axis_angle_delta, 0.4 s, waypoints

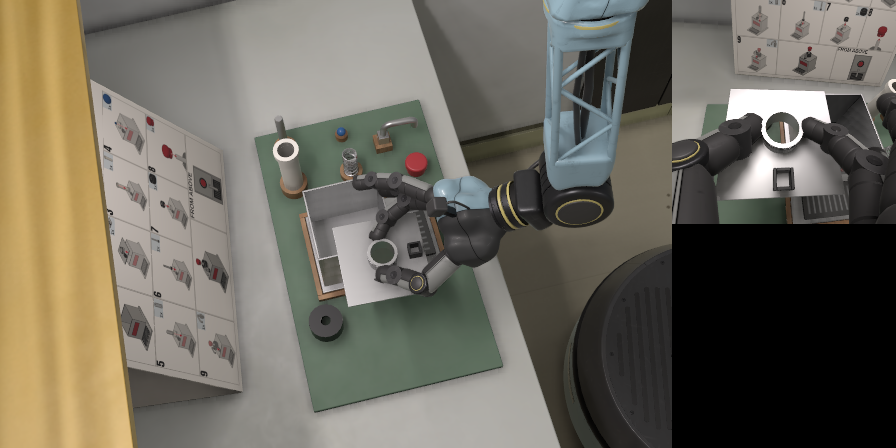R 707 91 196, 82 10 -57, 17 -98 7, 34, tips 0 -31 175, 30 95 176, 0 26 178, -30 100 174. Camera 670 555 1307, 9 -41 -91, -100 -6 -7

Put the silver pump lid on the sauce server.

position: 4.8 -7.4 -0.3; rotation: 0.07 0.02 1.00 1.9; gripper: 1.9; thumb: 0.0 2.3 -0.8; index: 0.0 -0.1 0.0; middle: 0.0 -3.5 -1.5; ring: 0.0 -0.5 0.2
